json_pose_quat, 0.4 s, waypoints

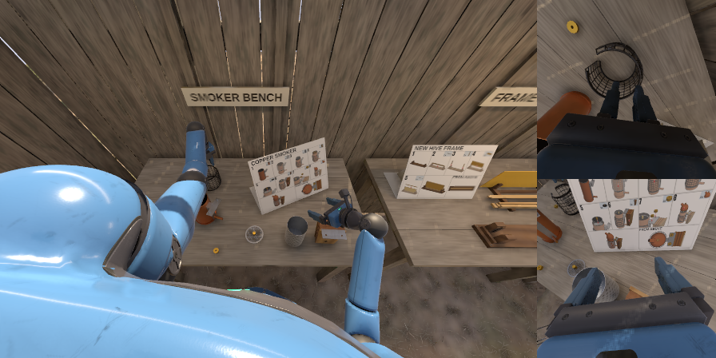R 510 -29 215, 42 64 -64, 84 -55 0, 94. L 576 575 151, 0 0 -100, 90 -43 0, 26. Base. Head 23 52. Camera 100 29 863, 56 24 -79, 39 -92 0
{"right": {"position": [0.510, -0.029, 0.215], "rotation": [0.203, -0.797, -0.431, -0.371], "gripper": 0.094}, "left": {"position": [0.576, 0.575, 0.151], "rotation": [0.001, -0.844, -0.536, 0.001], "gripper": 0.026}, "base": [0.000, 0.000, 0.000], "head": [0.397, 0.911]}

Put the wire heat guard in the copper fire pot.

{"right": {"position": [0.509, -0.029, 0.216]}, "base": [0.025, -0.011, 0.000]}
